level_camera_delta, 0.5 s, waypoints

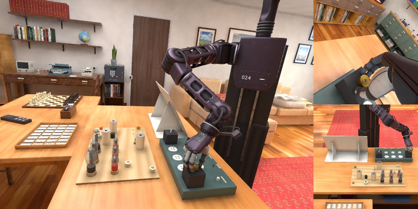R 161 349 492, 1 100 0, -84 1 -54, 29, tips 13 19 105, 20 60 105, 5 60 105, -8 34 55, -18 33 50. Base. Camera 1259, 2 28 96, 100 -8 0

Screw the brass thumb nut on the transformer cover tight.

R499500501499390501501t501499500i500501500m500500500r500500500l500500499 B500500500
